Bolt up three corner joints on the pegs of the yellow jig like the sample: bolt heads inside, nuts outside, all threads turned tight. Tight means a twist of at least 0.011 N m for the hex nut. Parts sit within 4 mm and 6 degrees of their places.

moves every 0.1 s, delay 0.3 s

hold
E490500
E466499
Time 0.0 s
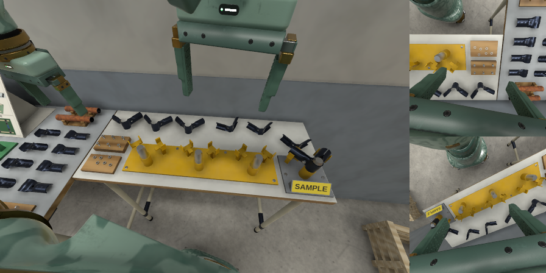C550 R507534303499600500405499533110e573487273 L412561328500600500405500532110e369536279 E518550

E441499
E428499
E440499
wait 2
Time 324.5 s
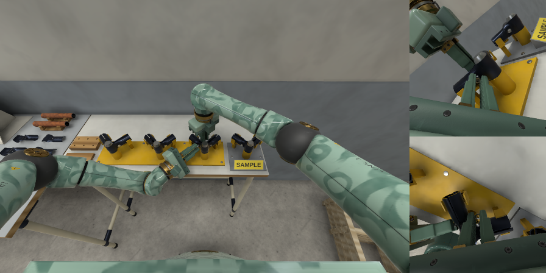C550 R500624355501600501577499563009e551565304 L493624346571500570539583460009e405572292 E500550

hold
L499499498500500500510
L499499498500500500509
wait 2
L499499498
L497498496499500498500
L496497494496499492500
L496496494489498479500
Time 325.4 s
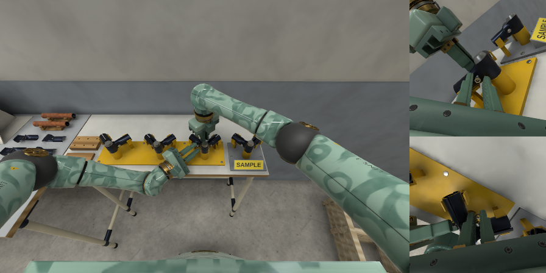C549 R501624355501600501577499563009e551565304 L493624346571500570539583460018e404572292 E500550

L496495496482496466500
L497495498477494458500
L497495498475494453500e509526482
L497496498474493451500e510525482
L497497499474493452500
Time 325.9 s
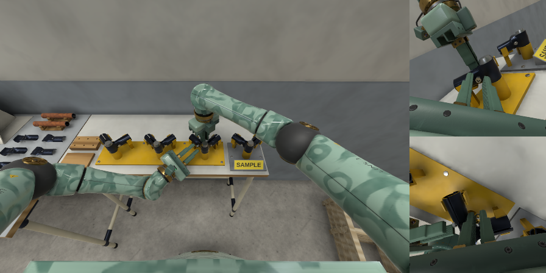C549 R501624355501600501577499563009e551565304 L491623344567491573562560450018e403577288 E500550

L497498499474494452500
L496498498474494451500
L496499498474493452500
L497500498473493451500e507515482
L498501498474494452500
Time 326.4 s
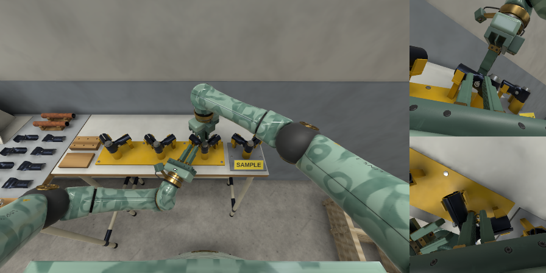C549 R501624355501600501577499563009e551565304 L490621344544481588580464452018e408591277 E500550

L499502498476494455500
L500504499479495462500
L502505500485496472500e505506493
L504505502492498485500
L503504502498499495500
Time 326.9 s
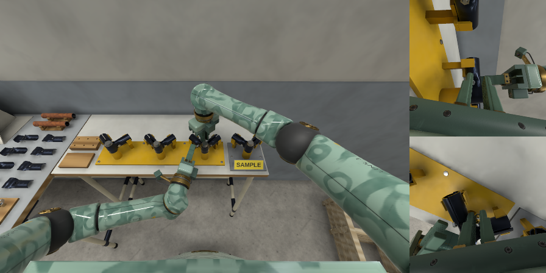C549 R501624355501600501577499563009e551565304 L489622343522500598517402496018e411599267 E500550

L501502501
hold
hold
L498499499500500500482
L497498500
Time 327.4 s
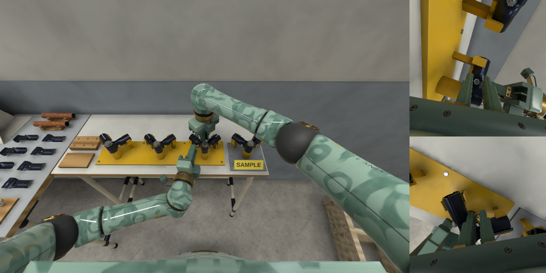C549 R501624355501600501577499563009e551565304 L490624344519508598490401510018e414601265 E500550

L498497501
L499497502
L501497502
L502498502
hold
hold
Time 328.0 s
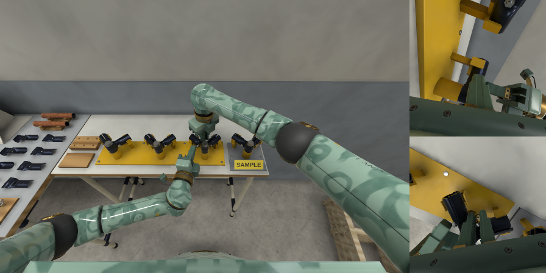C549 R501624355501600501577499563009e551565304 L489624345519508598490401510000e413601265 E500550

L502500499
L504502497
L504506497
L501510500
L497507503
